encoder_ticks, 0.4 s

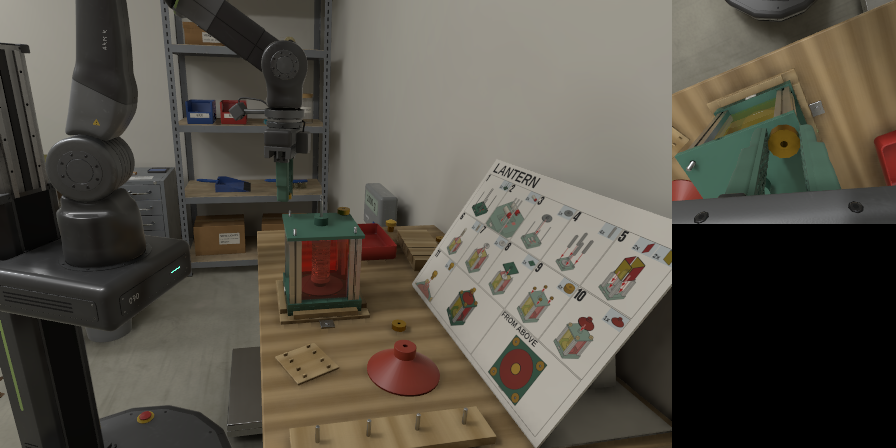R joints -22 18 106 0 57 -166, 413 72 200, -1 0 -100, -13 99 0, 24. Torso joints 479. Base. Camera 688 -660 406, -22 92 -32, 97 24 3
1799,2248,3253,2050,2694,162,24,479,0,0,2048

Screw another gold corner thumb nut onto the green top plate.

1798,2259,3265,2049,2670,165,15,479,0,0,2048
